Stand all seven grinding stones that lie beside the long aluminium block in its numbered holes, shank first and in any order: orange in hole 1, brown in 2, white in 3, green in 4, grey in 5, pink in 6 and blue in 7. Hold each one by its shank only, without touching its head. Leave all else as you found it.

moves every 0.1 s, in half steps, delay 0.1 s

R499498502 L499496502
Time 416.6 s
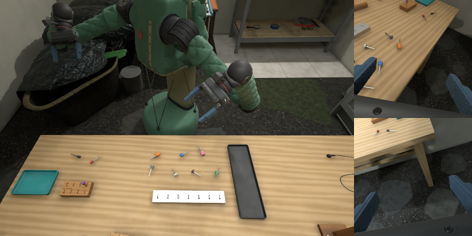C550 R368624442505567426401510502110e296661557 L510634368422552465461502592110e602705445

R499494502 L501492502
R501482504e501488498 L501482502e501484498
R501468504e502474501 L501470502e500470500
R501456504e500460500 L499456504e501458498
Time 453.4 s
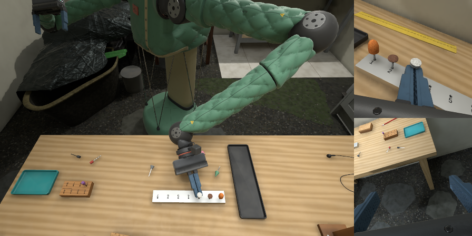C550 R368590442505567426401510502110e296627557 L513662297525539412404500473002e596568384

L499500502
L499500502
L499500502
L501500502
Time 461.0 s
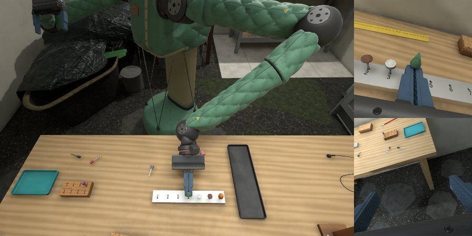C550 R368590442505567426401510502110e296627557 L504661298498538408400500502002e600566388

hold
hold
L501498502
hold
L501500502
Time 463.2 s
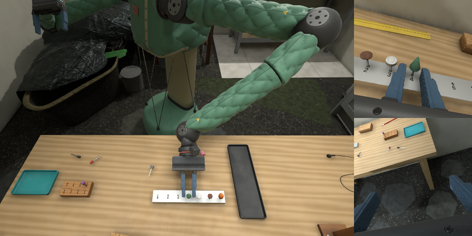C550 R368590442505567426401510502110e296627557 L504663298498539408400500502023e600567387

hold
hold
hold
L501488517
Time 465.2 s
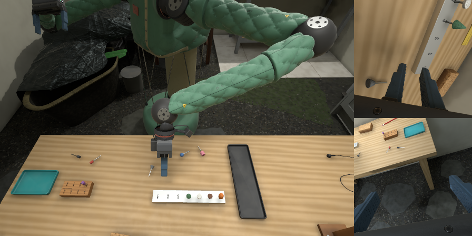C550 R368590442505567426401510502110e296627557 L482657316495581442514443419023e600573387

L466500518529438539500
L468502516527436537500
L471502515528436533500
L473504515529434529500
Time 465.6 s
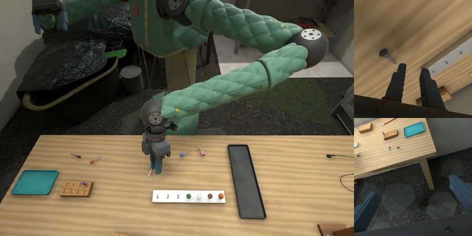C550 R368590442505567426401510502110e296627557 L475658319494590457563470428023e597580383

L475504514528436525500
L478508511525440522500
L481510509520452516500
L488512507514466510500
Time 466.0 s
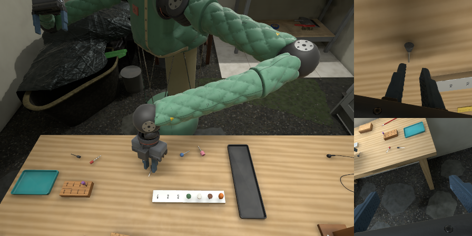C550 R368590442505567426401510502110e296627557 L470660321493596473592495460023e592586379

L494512507507482504500
hold
L499500502
hold
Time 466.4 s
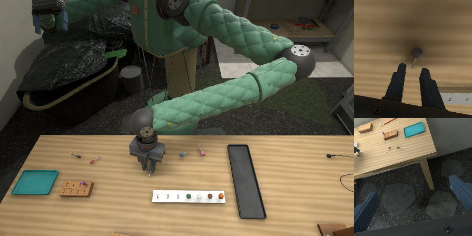C550 R368590442505567426401510502110e296627557 L469663322493597477596500471023e590589378

hold
L501506502
L501514502500498500500
L501518502
L501518502
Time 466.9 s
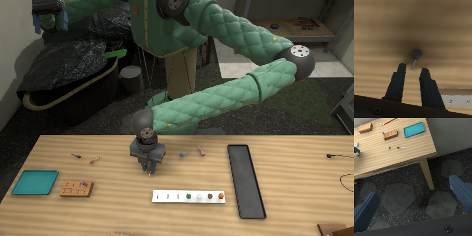C550 R368590442505567426401510502110e296627557 L469665322493597477596500471023e590590378

L501512502
L501506502
hold
hold
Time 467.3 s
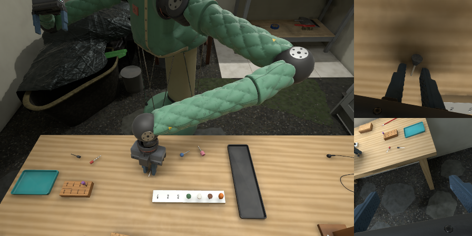C550 R368590442505567426401510502110e296627557 L469668322493597477596500472023e590591377

hold
L499496502499500502477
hold
hold
hold
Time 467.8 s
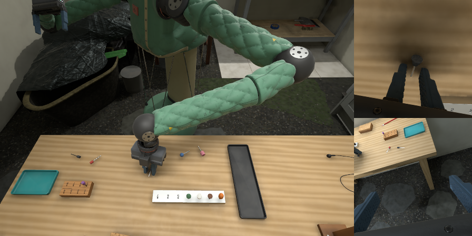C550 R368590442505567426401510502110e296627557 L469668322493597477596501472010e590590377

hold
hold
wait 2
L501480502
L501462502497504497500
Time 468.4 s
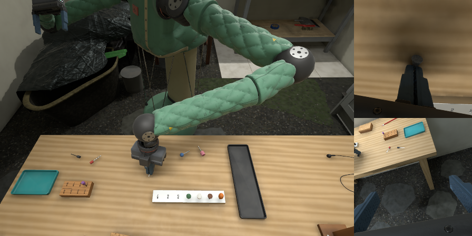C550 R368590442505567426401510502110e296627557 L469668322493597477596501472002e590590377

L507456496489526489500
L516458488479548478500
L519466483473562470500
L521476483472564465500
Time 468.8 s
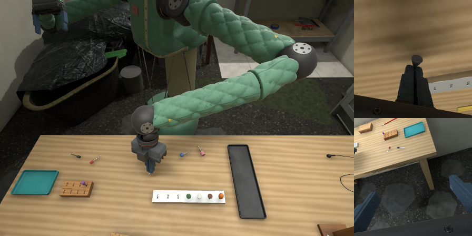C550 R368590442505567426401510502110e296627557 L471660320497595468586487451002e591588378

L524480480473566461500
L527480478474564458500
L527482478475562456500
L527484476478560452500
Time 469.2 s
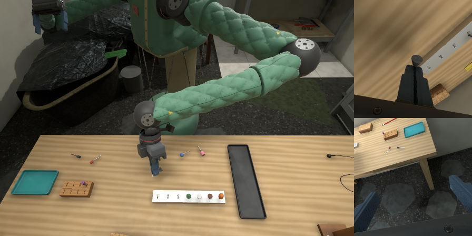C550 R368590442505567426401510502110e296627557 L476657315504587451546455423002e593586380

L528486475479558448500
L530488475480556447500
L532490474481554443500
L532488474482552439500
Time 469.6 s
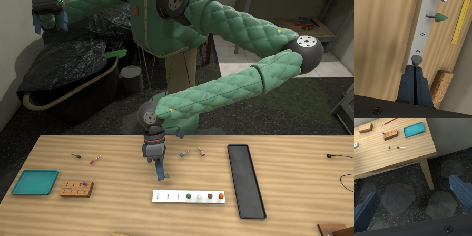C550 R368590442505567426401510502110e296627557 L482655310511576436491437423002e594584381

L530490475484548439500
L527494476485546436500
L527498478487542434500
L524500480488540432500
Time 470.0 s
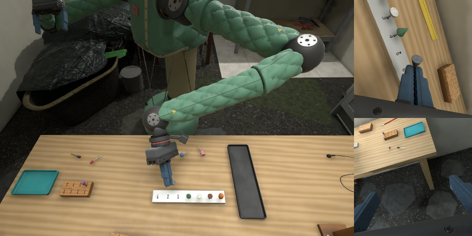C550 R368590442505567426401510502110e296627557 L489654304518562423439446442002e595583381

L524502482488538430500
L521504483489534428500
L518510486491528437500
L516516488494522448500
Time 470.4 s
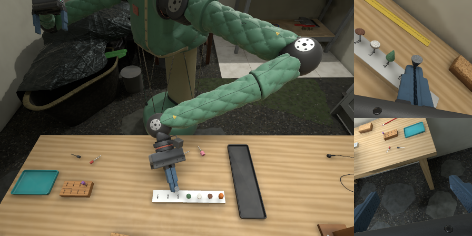C550 R368590442505567426401510502110e296627557 L493655300523545414408482465002e594585381

L510520494497512468500
L504520499
L499512502499500498500
L499506502
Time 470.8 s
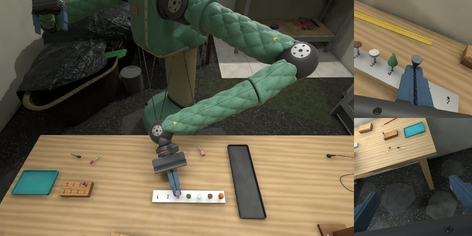C550 R368590442505567426401510502110e296627557 L495660298525539411404500473002e593588380

hold
hold
hold
L501498502
L503500503
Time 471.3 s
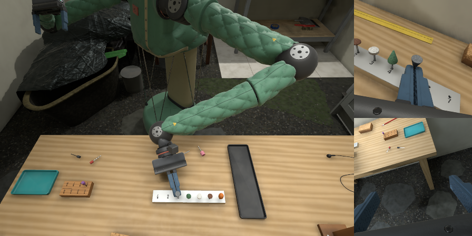C550 R368590442505567426401510502110e296627557 L495661298525539411404500473002e593589380

L501502502
hold
L499500504
L501500502
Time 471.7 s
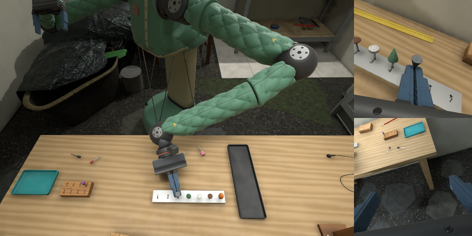C550 R368590442505567426401510502110e296627557 L495662298525539411404500473002e593590380

L501500502
L501500502
hold
hold
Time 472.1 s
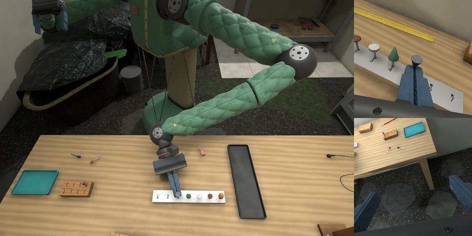C550 R368590442505567426401510502110e296627557 L495663298525539411404500473002e592590380

hold
hold
L499498502500500500521
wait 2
L501496504
hold
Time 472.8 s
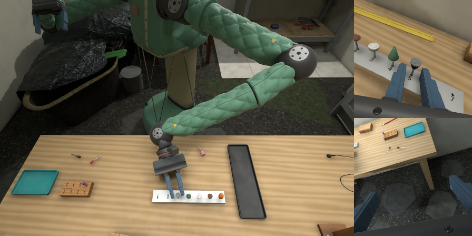C550 R368590442505567426401510502110e296627557 L495663298525539411404500473023e592590380

hold
hold
hold
L496488515
